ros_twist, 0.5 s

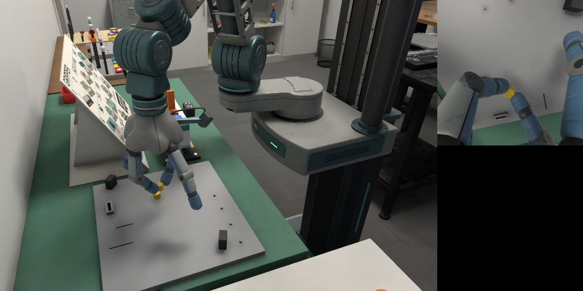R 497 195 944, 1 1 -100, 87 49 1, 11, tips 0 -15 157, 99 0 155, 0 15 157, -102 0 154. Base. Camera 576 738 1359, -30 -79 -53, -93 36 -1

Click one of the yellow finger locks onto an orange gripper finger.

twist: {linear: {x: -0.089, y: -0.232, z: 0.086}, angular: {x: 0.00, y: 0.00, z: -0.16}}
gripper: {position: 0.000}
thumb: {thumb_x: 0.000, thumb_y: 0.000, thumb_z: 0.000}
index: {index_x: 0.000, index_y: 0.000, index_z: 0.000}
middle: {middle_x: 0.000, middle_y: 0.000, middle_z: 0.000}
ring: {ring_x: 0.004, ring_y: 0.000, ring_z: 0.002}
cmd_vel: {linear: {x: 0.000, y: 0.000}, angular: {z: 0.000}}
